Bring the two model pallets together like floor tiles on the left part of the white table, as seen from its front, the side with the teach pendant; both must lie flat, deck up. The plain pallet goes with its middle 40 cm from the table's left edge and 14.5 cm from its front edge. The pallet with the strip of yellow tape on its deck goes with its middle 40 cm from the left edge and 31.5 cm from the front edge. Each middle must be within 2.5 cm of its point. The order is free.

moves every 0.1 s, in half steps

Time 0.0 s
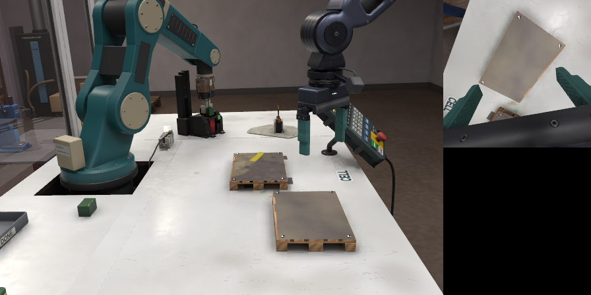C518 R548572462500600500424500435110e651447484

hold
R497506505500498500500
R491516512500496500500
R480536527500494500500
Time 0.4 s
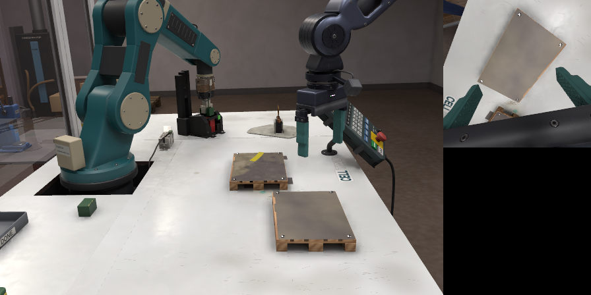C518 R547574463500600500425500434110e650447484

R471554543500490500500
R460574557500486500500
R454584566500482500500
R453586568500482500500
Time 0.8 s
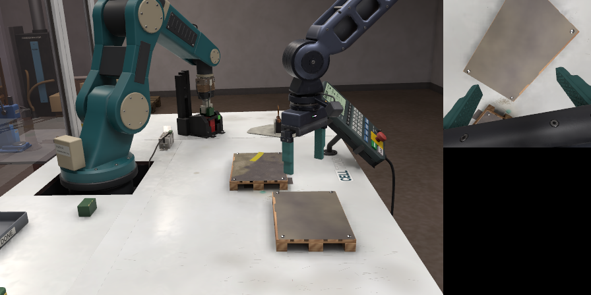C518 R539588474500600500432500426110e640454488

R456580564500484500500
R465566552500486500500
R474546537500490502500
R486526520500494502500
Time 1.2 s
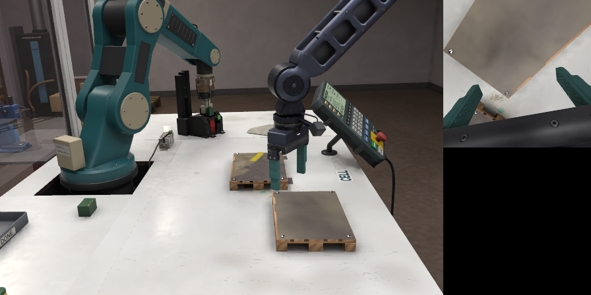C518 R533600483500600500439500421110e630463494

R494510509
hold
hold
hold
R494506509
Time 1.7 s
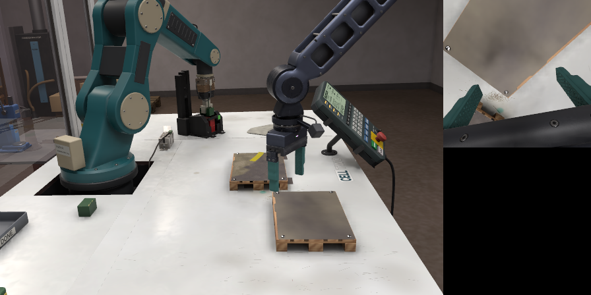C518 R532601484500600500439500421110e630464494

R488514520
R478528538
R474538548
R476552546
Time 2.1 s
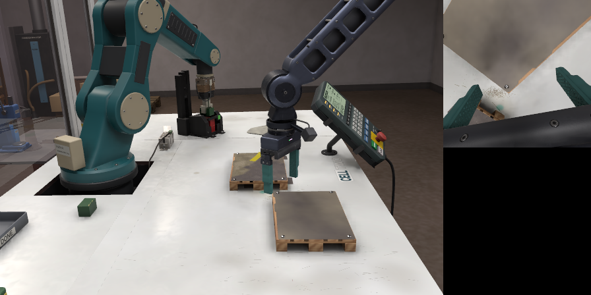C518 R529604489500600500439500421110e626468497

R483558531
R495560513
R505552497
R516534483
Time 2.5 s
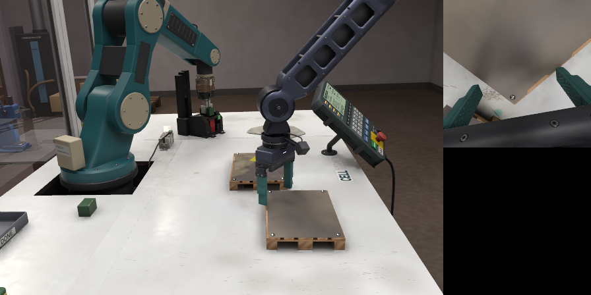C518 R527613494499600499439499421110e622472500

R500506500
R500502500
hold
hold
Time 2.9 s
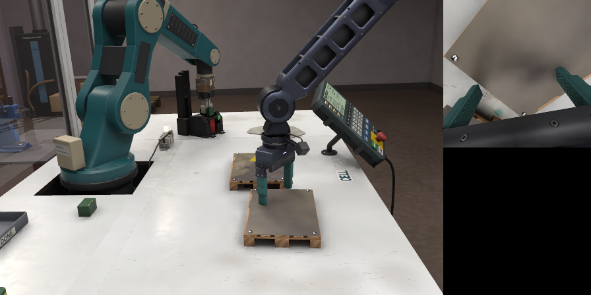C518 R527614494500600500439500421110e621473499

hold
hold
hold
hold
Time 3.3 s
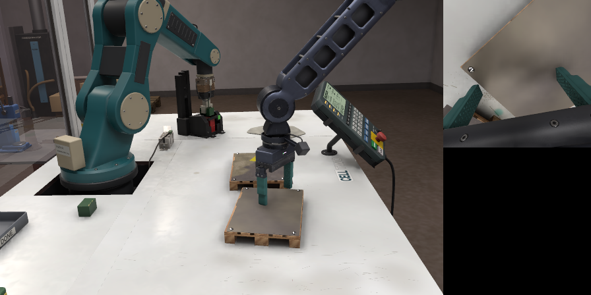C518 R527614494500600500439500421110e621473499

R500488500
R498472500
R491452502
R480444508500498500500
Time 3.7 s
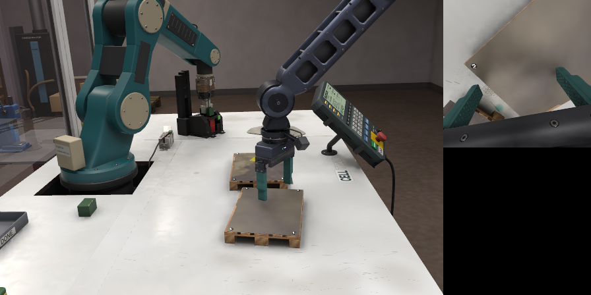C518 R526610494500600500439500421110e623471499

R456454517500494500500
R434474525500490498500
R421494529500488498500
R420502530500490500500
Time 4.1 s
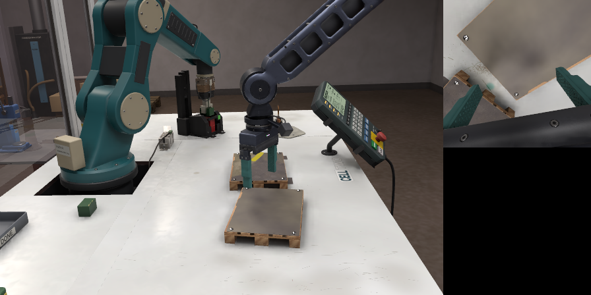C518 R515603498501600500444500417110e619475502

R436504525500492502500
R454504517500494502500
R476500505
R489500502
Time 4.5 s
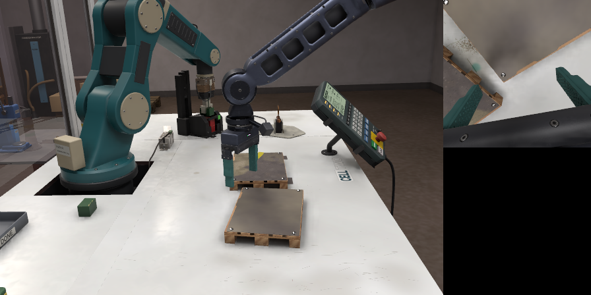C518 R505604501500600500447500415110e614483504

hold
hold
hold
R495510503
R491524504500498500500
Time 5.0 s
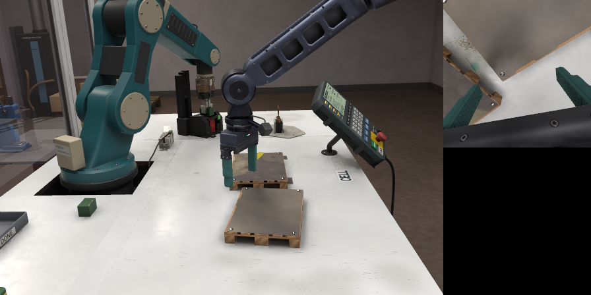C518 R505604501500600500447500415110e614483504

R489546506
R489558502
R497560495
R507550487
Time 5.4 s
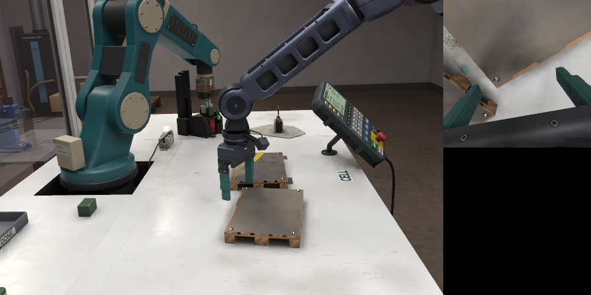C518 R503613502500600500448500415110e610490504

R515530477
R523514468500498500500
R538502457500496500500
R552500447500494500500
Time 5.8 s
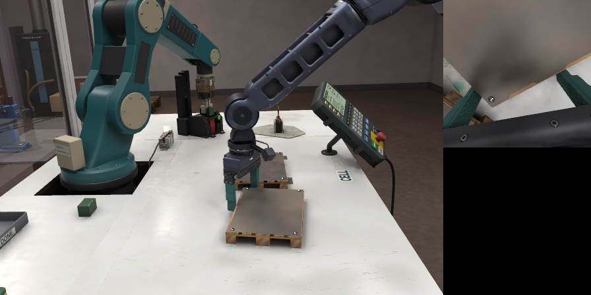C518 R507618497500600500449500414110e610488502

R566498436500492500500
R572498429500490500500
R577498426500488498500
R576500428500490498500
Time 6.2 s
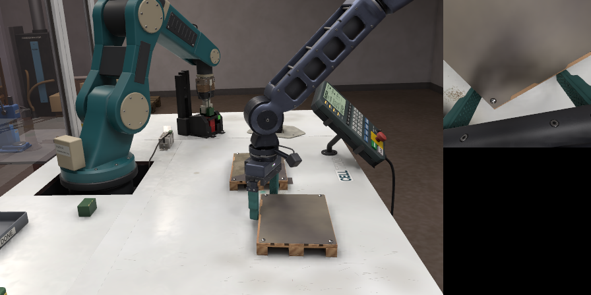C518 R519618486500600500453500412110e616480496

R574498427500490500500
R571500433500492500500
R561498443500492500500
R548498455500492498500
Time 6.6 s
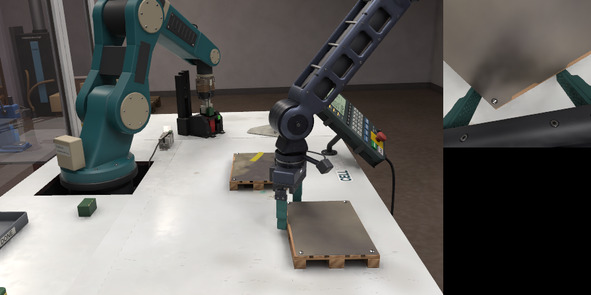C518 R534618472499600500459500409110e622472490

R536502466
R523502476
R513500488
hold
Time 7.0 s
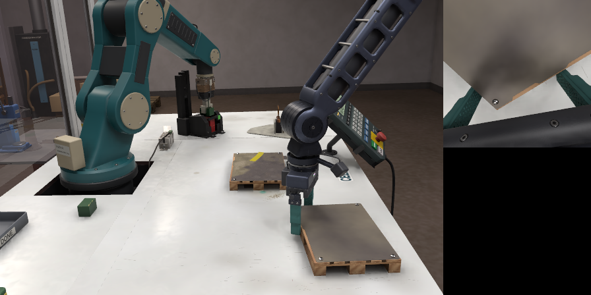C518 R539618467500600501460500408110e624470487

R502500498500498500500
hold
hold
R494492509
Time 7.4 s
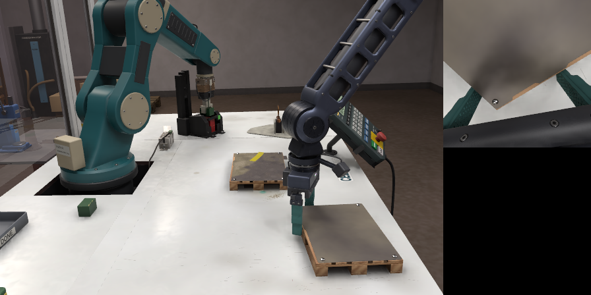C518 R539618467500600500461500408110e624470487

R489480514
R487456516
R489438514500502500500
R488426528500508500500
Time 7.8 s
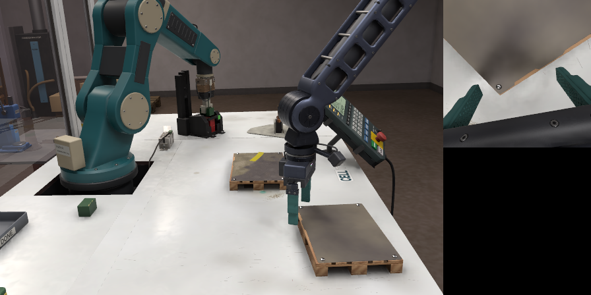C518 R537611469500600500461500408110e627467489

R482428545500514500500
R475448572500522500500
R471470592500530500500
R467490610500536500500
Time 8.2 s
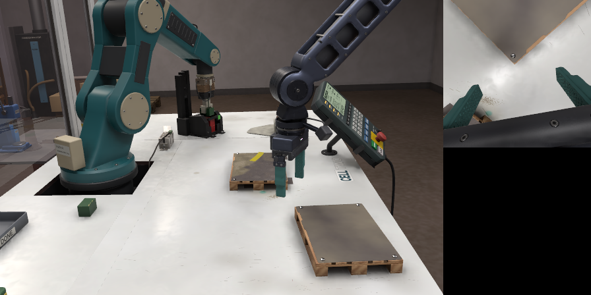C518 R533601479500600500451500413110e630464494

R467496612498538500500
R469500618500540500500
R472500617500540500500
R476502618500540500500
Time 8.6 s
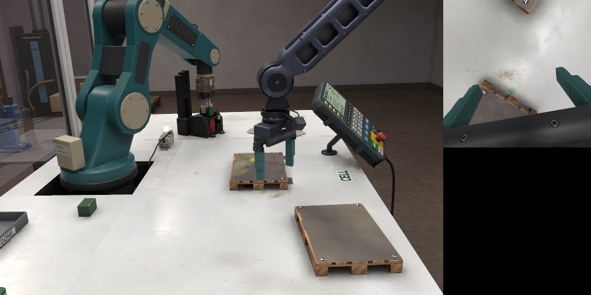C518 R527600503500600500429500430110e627467501

R478502618500540500500
R483502621500540500500
R486502620500538500500
R491502621500538500500
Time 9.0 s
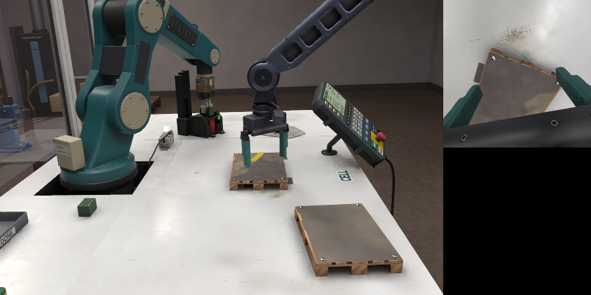C518 R523601526500600499413500451110e624470509

R494500619502540500500
R500500620502540500500
R502502621500540500500
R506502620500538500500
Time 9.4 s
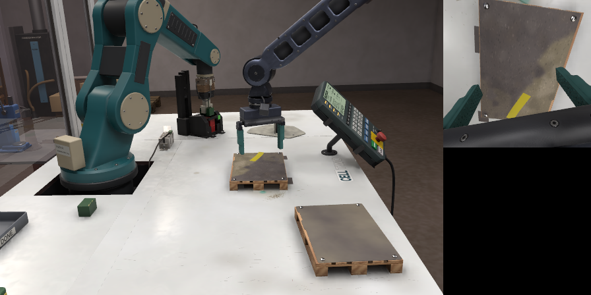C518 R522601548500600500403500475110e622474517

R506500618500538500500
R508500608500536500500
R507502595500530500500
R506500569500522500500
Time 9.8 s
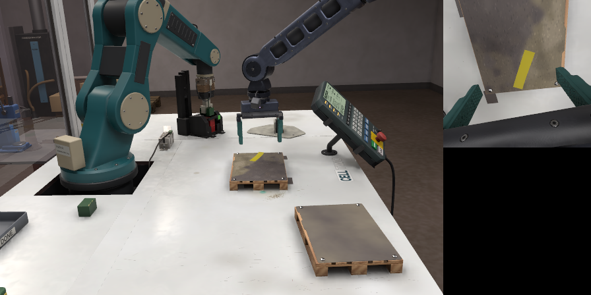C518 R523602569500600499400500499110e621478526

R504500548502516500500
R501500523
hold
hold
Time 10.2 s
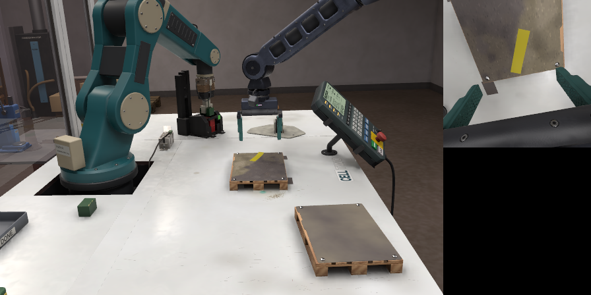C518 R523601576500600500400500506110e620479528

hold
R500506510
R499516524
R499530545500502500500
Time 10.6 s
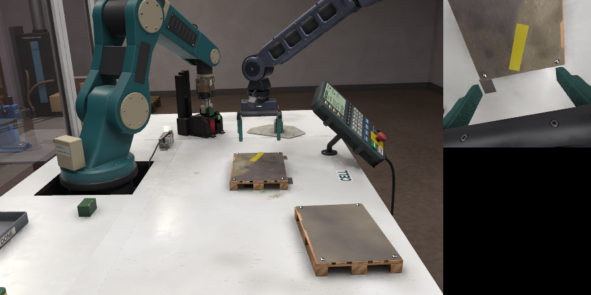C518 R523603577500600500400500506110e620480529

R497540555500504502500
R497554546
R497562526
R498558502
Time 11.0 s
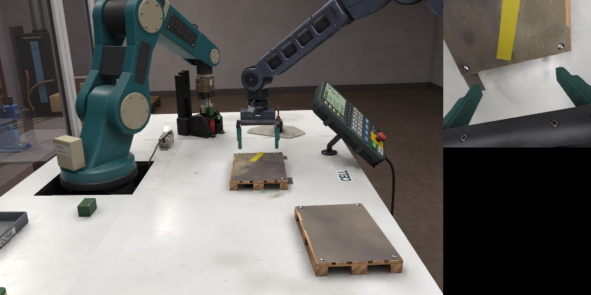C518 R523612586500600500400500507110e617488535

R499546484
R498524469
R497510456
R494500438
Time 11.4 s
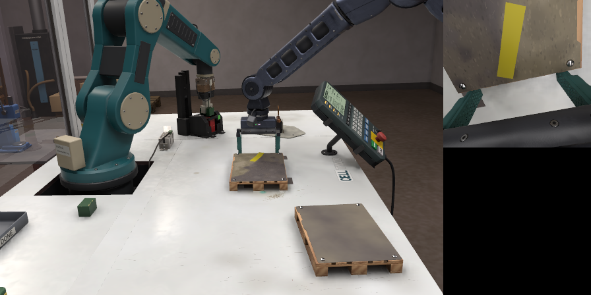C518 R522618581499600500400499507110e615489533

R492500419
R492500400
R491500394
R492498390
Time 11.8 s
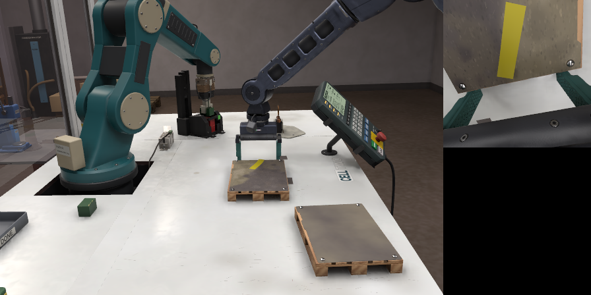C518 R521618562499600500400499507110e614486523

R490500392
R490500390498502500500
R490500390
R490498392
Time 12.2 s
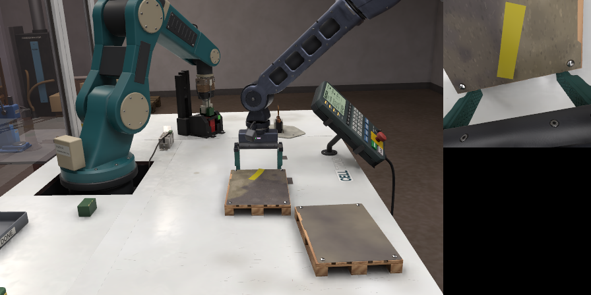C518 R519618542499600500400499508110e614484512

R489498394
R489500394
R490500392500498500500
R490500392
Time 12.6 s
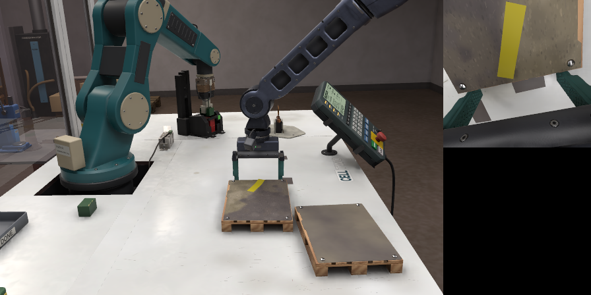C518 R518618521499600500400499508110e614482501

R490498392
R492500392
R491500394
R490500398500498500500
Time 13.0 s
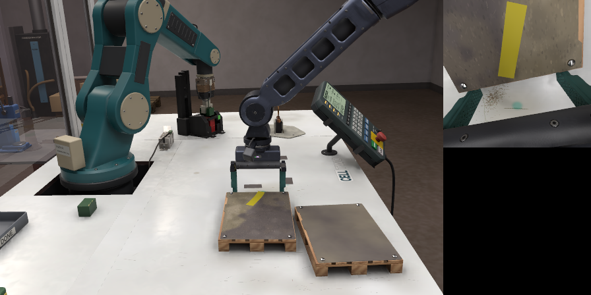C518 R516618501500600500400500508110e614483490

R489500404
R492500421
R494500440
R496498458
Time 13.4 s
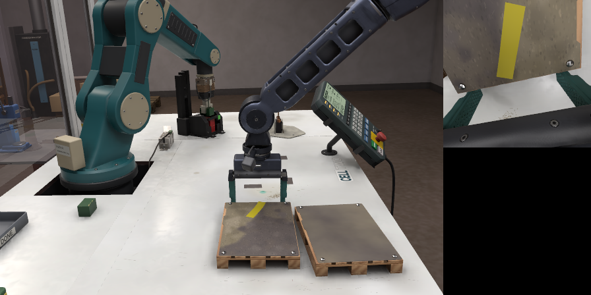C518 R515618488499600500400499507110e615484482

R498500469
R499502484
hold
hold
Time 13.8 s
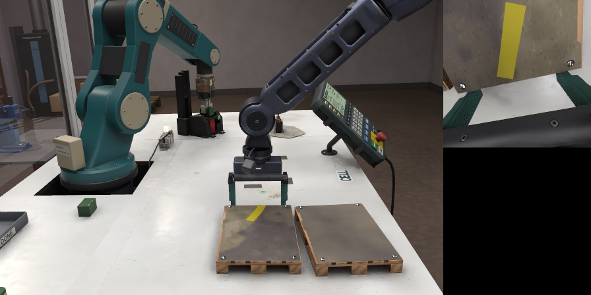C518 R515618484500600500400500507110e615484480

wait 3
R500498502
R500498502
hold
R500500502
hold
hold
R500490510
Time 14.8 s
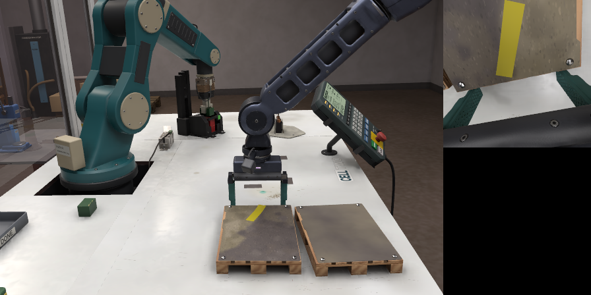C518 R515618485500600500400500507110e615484480

R502478519
R503452527
R503428527
R502404531
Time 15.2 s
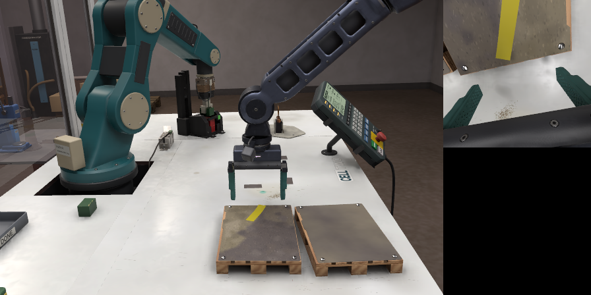C518 R515611489499600500400499507110e617480482

R503390535
R503394533
R504404529
R502430521
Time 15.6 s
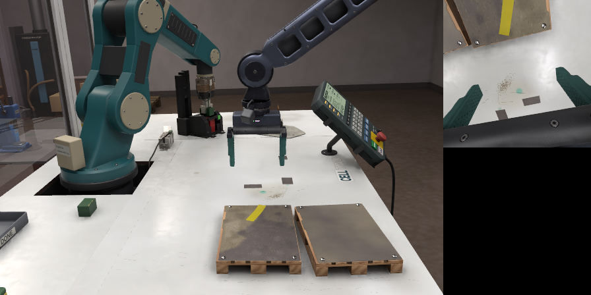C518 R515591495499600500400499507110e624470486

R501450516
R500476508
hold
hold
